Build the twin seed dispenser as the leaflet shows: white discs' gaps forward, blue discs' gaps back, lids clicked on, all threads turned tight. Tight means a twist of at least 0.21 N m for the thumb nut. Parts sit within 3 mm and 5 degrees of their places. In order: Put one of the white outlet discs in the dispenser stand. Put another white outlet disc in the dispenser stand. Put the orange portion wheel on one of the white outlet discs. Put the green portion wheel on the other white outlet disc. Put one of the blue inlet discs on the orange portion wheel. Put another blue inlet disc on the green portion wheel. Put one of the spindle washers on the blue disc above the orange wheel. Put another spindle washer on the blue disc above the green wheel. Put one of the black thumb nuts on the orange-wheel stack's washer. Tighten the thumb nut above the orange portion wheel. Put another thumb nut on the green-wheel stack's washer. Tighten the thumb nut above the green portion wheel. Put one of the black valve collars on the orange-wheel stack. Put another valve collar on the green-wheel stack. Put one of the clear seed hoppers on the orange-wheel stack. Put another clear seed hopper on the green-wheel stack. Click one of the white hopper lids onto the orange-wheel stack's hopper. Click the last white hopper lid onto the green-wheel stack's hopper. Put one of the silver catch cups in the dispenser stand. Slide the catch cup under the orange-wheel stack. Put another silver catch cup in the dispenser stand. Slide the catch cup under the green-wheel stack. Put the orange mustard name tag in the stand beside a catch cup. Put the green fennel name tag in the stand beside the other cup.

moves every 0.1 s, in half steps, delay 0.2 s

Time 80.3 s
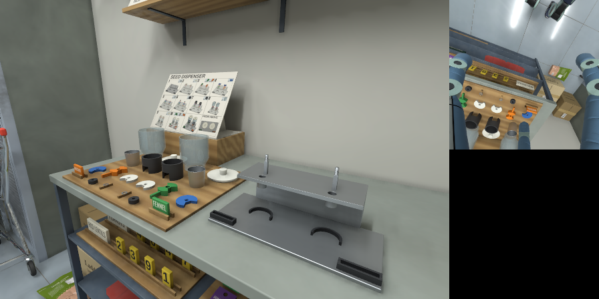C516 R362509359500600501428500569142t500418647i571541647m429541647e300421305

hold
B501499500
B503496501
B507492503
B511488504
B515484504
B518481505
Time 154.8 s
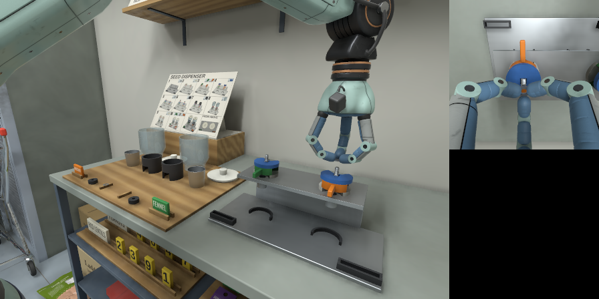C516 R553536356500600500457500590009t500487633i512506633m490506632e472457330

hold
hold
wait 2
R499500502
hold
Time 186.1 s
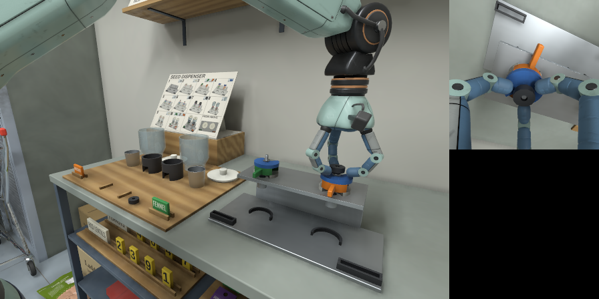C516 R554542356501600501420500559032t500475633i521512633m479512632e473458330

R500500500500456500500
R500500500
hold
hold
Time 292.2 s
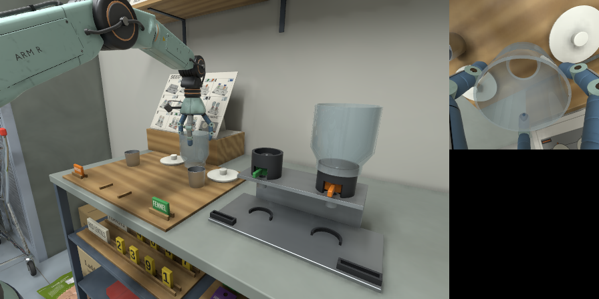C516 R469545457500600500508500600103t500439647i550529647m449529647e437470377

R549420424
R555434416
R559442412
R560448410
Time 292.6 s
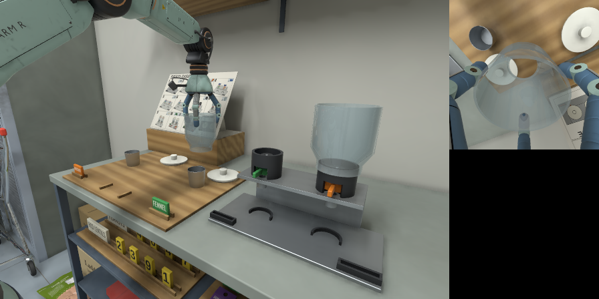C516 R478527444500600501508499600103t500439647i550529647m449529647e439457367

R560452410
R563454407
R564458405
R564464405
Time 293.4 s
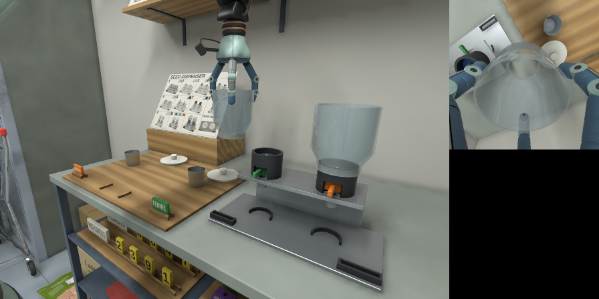C516 R505507404500600501508499600103t500439647i550529647m449529647e444440343

R559500409
R544508433
R525514464m521487499
R511512486
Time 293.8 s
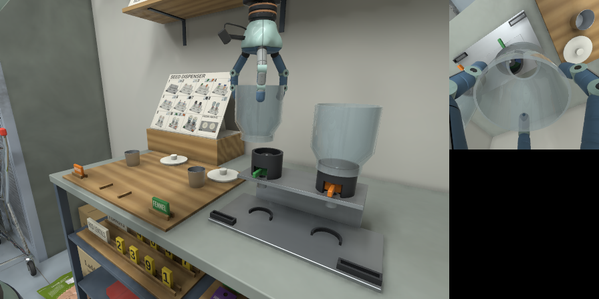C516 R519506383500600501508499600103t500439647i550529647m449529647e447438334

R505506494498500499500
hold
hold
hold
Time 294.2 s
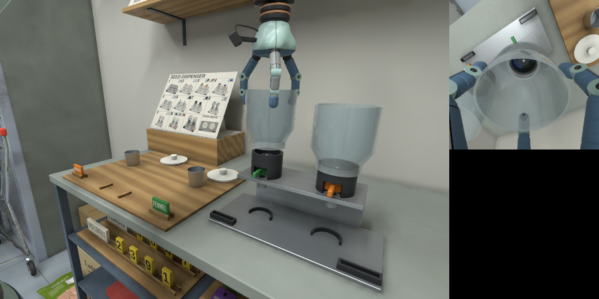C516 R523508377500600500508500600103t500439647i550529647m449529647e449438333

hold
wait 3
R497502500
R497506500
R500508500501500498500
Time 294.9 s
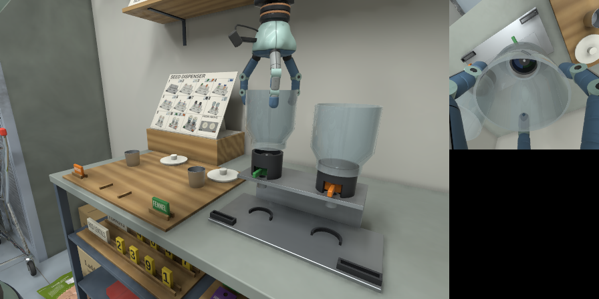C516 R523508377500600500508500600103t500439647i550529647m449529647e449438333

R500510500
R500510500
R499510502
R500510500
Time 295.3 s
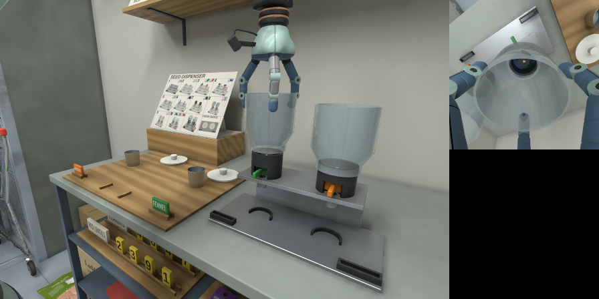C516 R523510377501600500508500600103t500439647i550529647m449529647e448438333

R500510500
R500510500
R500510500
R500510500
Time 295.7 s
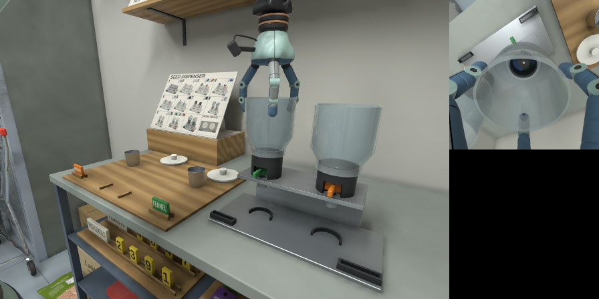C516 R523512378501600500508500600103t500439647i550529647m449529647e448438333

R500508500
R500506500
hold
R500500500
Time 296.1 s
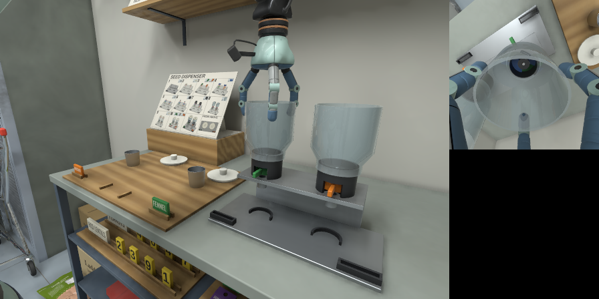C516 R523514378501600500508500600103t500439647i550529647m449529647e449439333

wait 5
Rt500515500i480487499m520488499
Rt500507500i490494500m509494500
Rt500499500i500501500m499500500
Rt500498500i502501500m498501500
Rt500496500i504502500m497502500
Rt500493500i508504500m494504500
Rt500495500m494504500
Rt500498500i504502500m496503500
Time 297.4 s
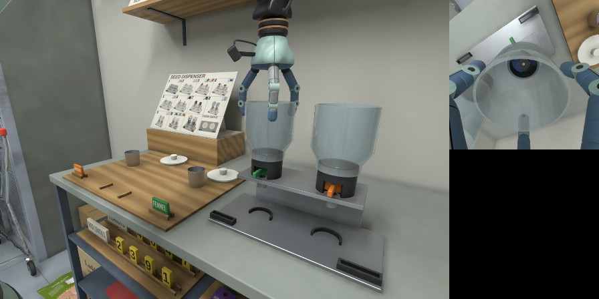C516 R523514378501600500508500600110t500435647i553531647m446531647e449439333

Rm499501500
Rt500501500
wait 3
R500486500
R500466500
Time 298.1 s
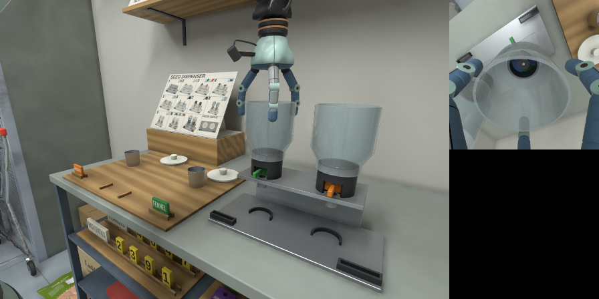C516 R523514378501600500508500600120t500432647i559534647m441534647e449439333

R498454499
R498454499
R500466500
hold
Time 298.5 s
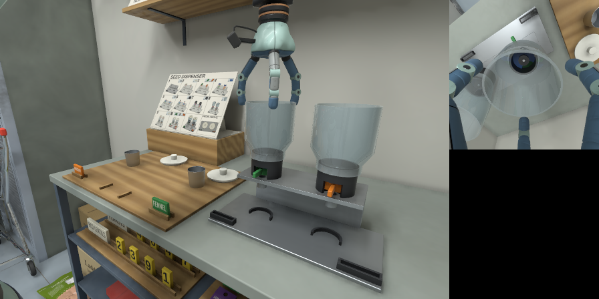C516 R522507377501600500508499600120t500432647i559534647m441534647e448438333

hold
R500500500
hold
R498496503t500507500i494497500m505497500
R490486513t500512500i490494500m510495500
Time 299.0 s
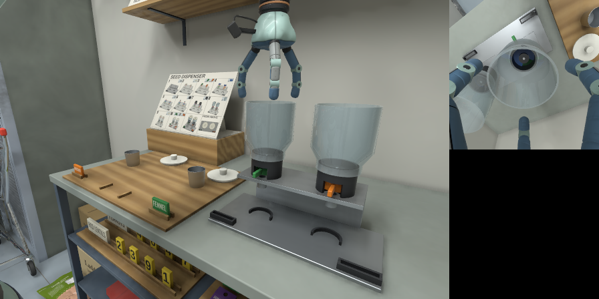C516 R522504377501600500508500600120t500432647i559534647m441534647e448438333

R477478530503498500500i490494500m510495500
R454484558t500507500i490494500m510495500
R436494582501496498500t500504500i490494500m510494500
R426504595500494500500t500504500i490494500m510494500
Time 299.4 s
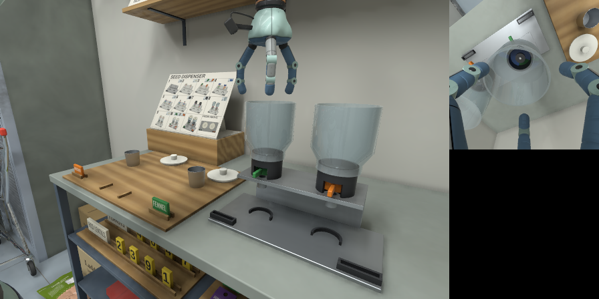C516 R520501381501600501508499600101t500442647i550529647m449530647e446437333

R426512595502494501500t500506500i490494500m510494500
R426520595503496500500t500508500i490494500m510494500
R425526593503496500500t500509500i489494500m511494500
R427536590503494500500t500511500i489494500m511494500
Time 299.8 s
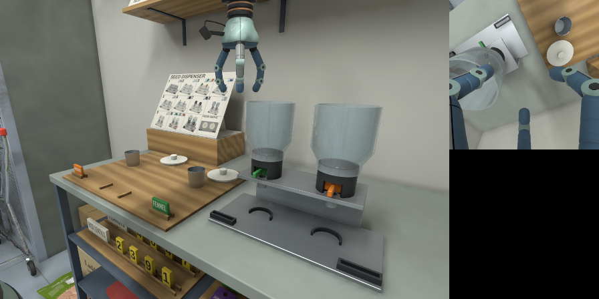C516 R505501400501600502504498600079t500448647i539522647m460523647e441437339

R431544588t500512500i495497500m505497500
R432554587503496500500t500512500i496498500m505497500
R434558585503496500500t500501499i497499499m503498499
R435566584503494500500t500504498i491495497m510494497
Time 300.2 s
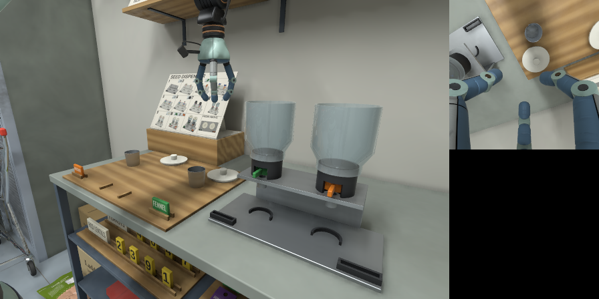C516 R489509419502600503501497600053t500461647i527516647m472517647e437440348

R437568580t500505500i499499500m501499500
R438568579503496500500t500507499i495497498m505497498
R438570579503496500500t500511497i489494495m511494495
R440570577503496500500t500501500i499500500m500499500
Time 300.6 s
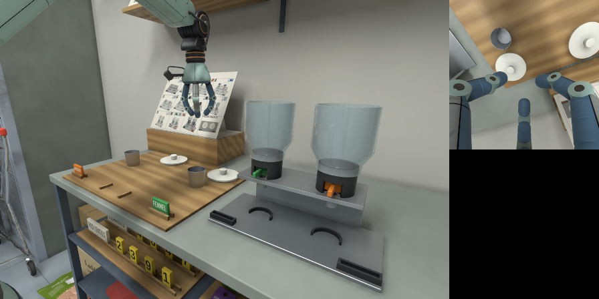C516 R475523438503600504498496600039t500468646i522513645m478513645e435447359

R438570579503496500500t500498502i506504503m494503503
R440568577503496500500i509505504
R438568579503496500500
R440568577503496500500
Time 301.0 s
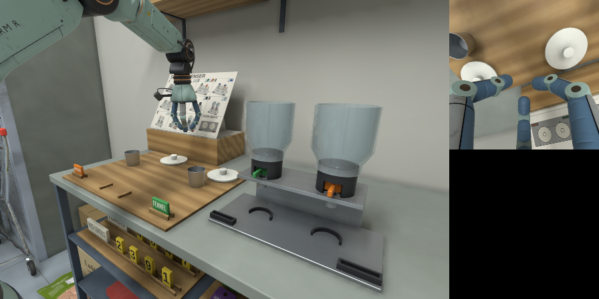C516 R461538455503600505495495600033t500473646i520512645m480511645e432459372

R442568571503496500500m499501500
R458558554503496500500
R475544532
R490522513
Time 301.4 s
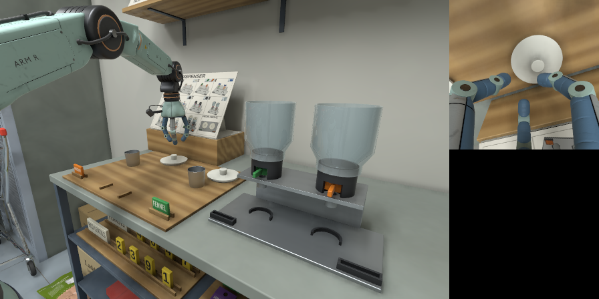C516 R448553471503600506492495600042t500471647i525514647m475514647e427477384

hold
R500500500
hold
hold
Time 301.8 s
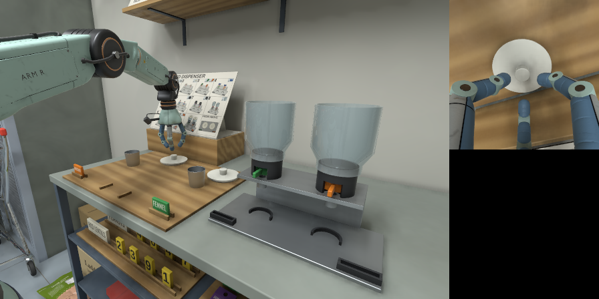C516 R444559476503600506491494599042t500471647i525514647m475515647e425484388

hold
hold
R503500500
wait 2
R500502500
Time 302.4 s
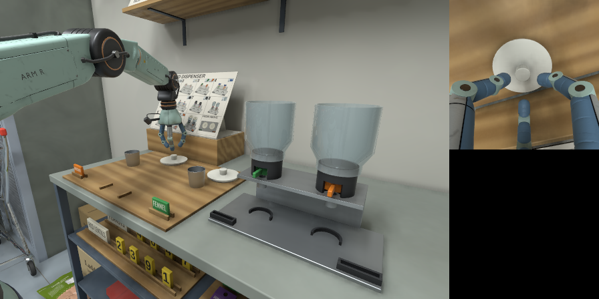C516 R445559476503600507491494599042t500471647i525514647m475515647e425484387

R498522499
R500542497
R500550500
R500546500
R500528500
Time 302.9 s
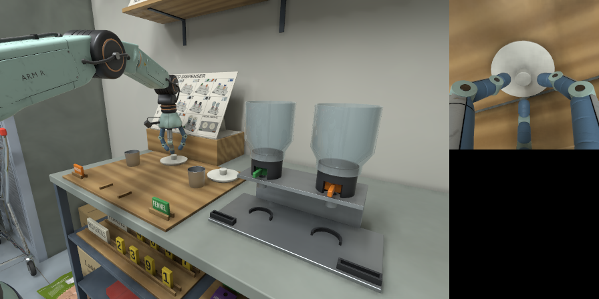C516 R445563475503600506491494599042t500471647i525514647m475515647e425485388

R500508500
hold
R500500500
Rt500506500i495497500m505497500
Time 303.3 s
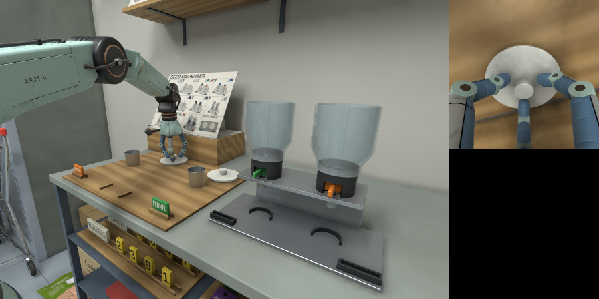C516 R445570475503600507491494599042t500471647i525514647m475515647e426488389

hold
Rt500506500i495497500m505497500
Rt500506500i495497500m505497500
Rt500506500i495497500m505497500
Rt500506500i495497500m505497500
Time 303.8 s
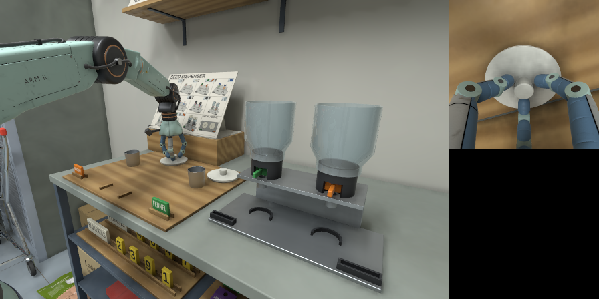C516 R445570475503600507491494599032t500477647i520512647m479512647e426488389

Rt500501500i497498500m505497500
Rt500508496i490494494m511494494
Rt500516491i480488487m520488487
Rt500523487i473485481m526485481
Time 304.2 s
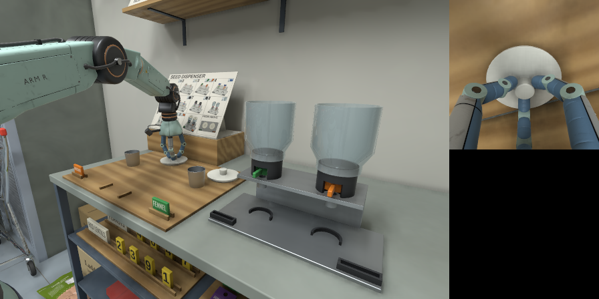C516 R445569475503600507491494599023t500481648i517510648m483510648e426488389

Rt500521488
Ri474485483m525486483
R500494500t500520489
R501472498
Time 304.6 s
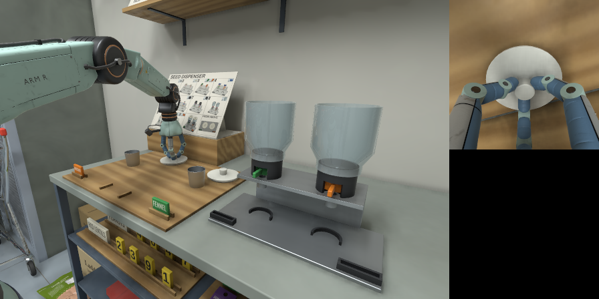C516 R445570475503600507491494599020t500483646i516509646m485509646e426488389

R505444494
R519416479500502500500
R535402461500504500500
R549404447500504500500
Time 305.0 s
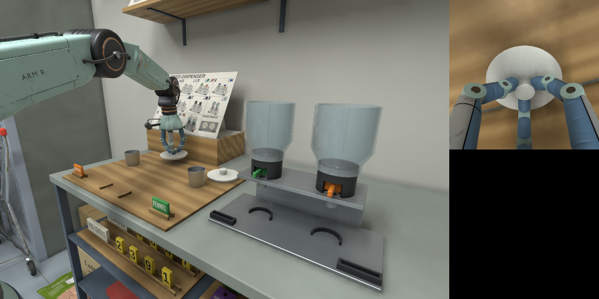C516 R446561474503600507491494599020t500483646i516509646m485509646e426484387

R558414436499506502500
R563424430499506502500
R568428426498506499500
R570434423498506499500
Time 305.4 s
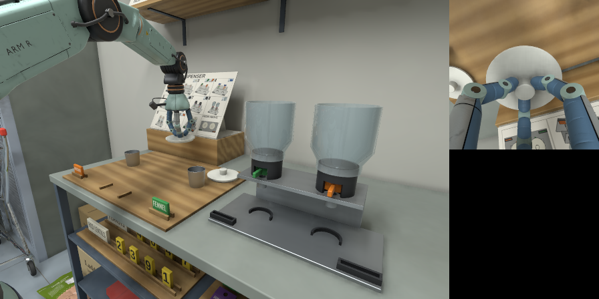C516 R457542462503600507495493600020t500483646i516509646m485509646e429467378

R570438423497506500500
R570440423499508502500
R572438421500508500500
R569438422498506499500
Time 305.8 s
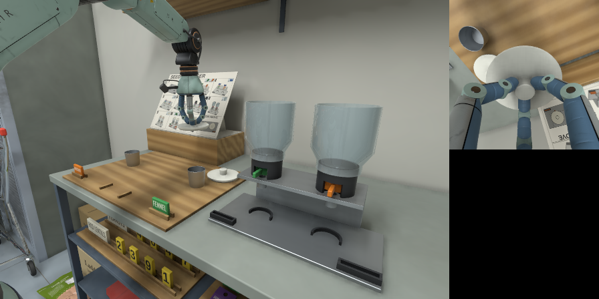C516 R472528446503600506499494600020t500483646i516509646m485509646e434453365

R570438420498506499500
R570440423498506499500
R572440421497506500500
R570442423499506502500
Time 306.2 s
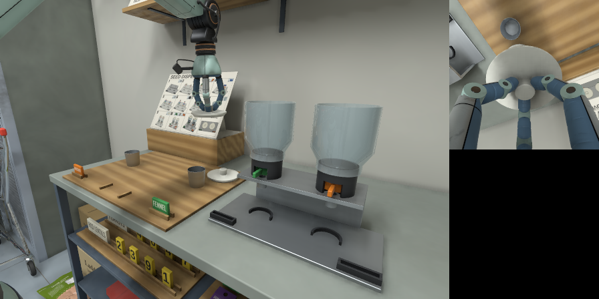C516 R487514429504600507504493600020t500483646i516509646m485509646e437444354

R572440421500508500500
R573444420498508499500
R574452418498508499500
R575458417500508500500
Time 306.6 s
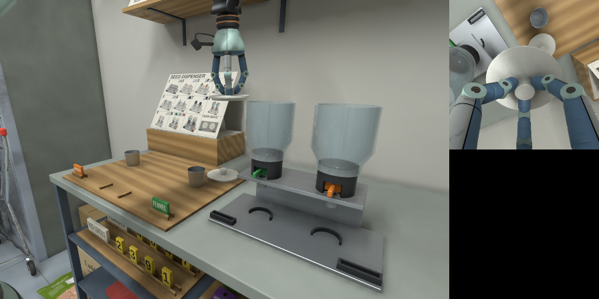C516 R503501411504600506509493599020t500483646i516509646m485509646e441440345

R578464413500506500500
R578474413498506499500
R579480415498508499500
R583486410498508499500
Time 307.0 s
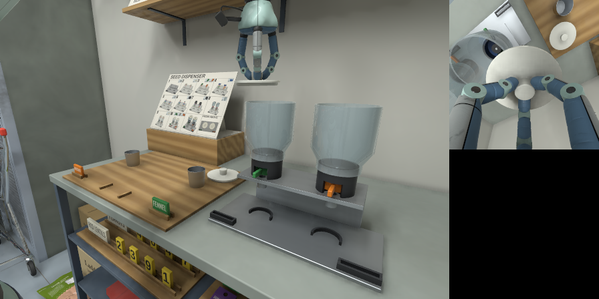C516 R519493393504600506514493599020t500483646i516509646m485509646e447440338

R580494410498508499500
R580500410500508500500
R580504410500508500500
R573516420498506499500
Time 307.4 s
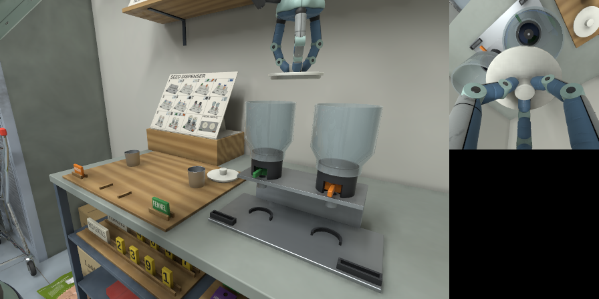C516 R537490374505600505520494598020t500483646i516509646m485509646e457444333

R563528430498506499500
R539534457
R518534481
R505524494
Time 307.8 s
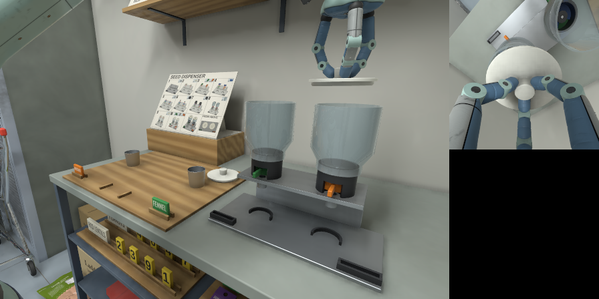C516 R552495357505600505525494597020t500483646i516509646m485509646e469452327

R501512498
R500504500500502500500
hold
hold
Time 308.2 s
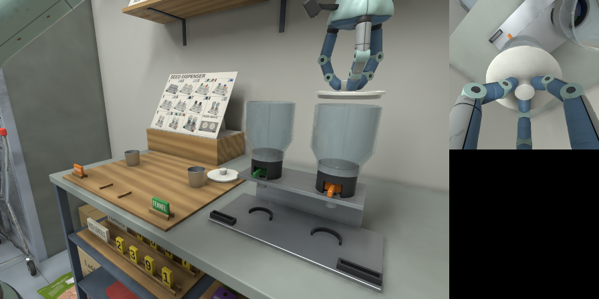C516 R554499356505600505525494597020t500483646i516509646m485509646e469452326

R502500501
R502504501499500502500
R503510500
R501512498500500503500
R501512498500500503500
